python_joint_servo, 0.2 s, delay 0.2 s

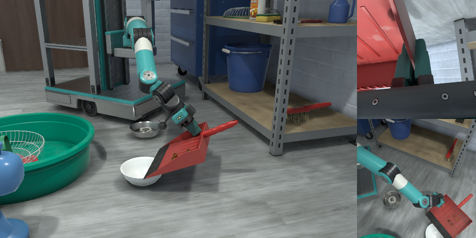R joints 49 88 45 -42 22 -44, 771 -472 146, 63 22 -74, -33 94 0, 3. Torso joints 85. Camera 1276 -1507 607, -46 82 -34, 87 49 0
arm.servo_j([0.862, 1.543, 0.780, -0.737, 0.382, -0.761])
arm.gripper.move(0.003)
torso.move(0.085)

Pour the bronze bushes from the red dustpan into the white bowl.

arm.servo_j([0.948, 1.531, 0.861, -0.905, 0.218, -0.806])
arm.gripper.move(0.000)
